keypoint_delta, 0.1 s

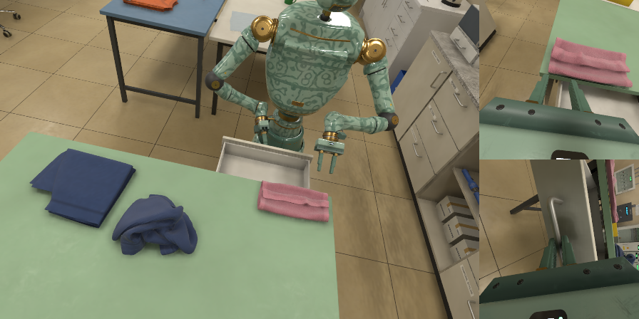R 279 1038 1046, 18 45 -87, -7 -88 -47, 12. L 482 873 780, -13 58 -80, -99 2 16, 40. Base. Camera 1756, 10 74 67, 99 -14 0

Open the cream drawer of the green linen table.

R501499513503494498505515508 L500500501500499500500499500 B500500500
